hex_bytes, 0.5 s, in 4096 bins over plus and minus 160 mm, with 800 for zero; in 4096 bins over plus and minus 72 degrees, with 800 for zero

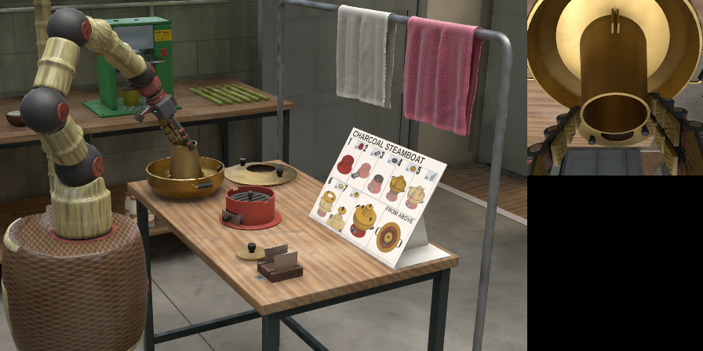R -259 672 2377, 42 86 27, -54 0 84, 79. Base. Camera 1620, 0 31 95, 100 0 0

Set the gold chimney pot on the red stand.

6225AA5987D77FF7CA796800800800
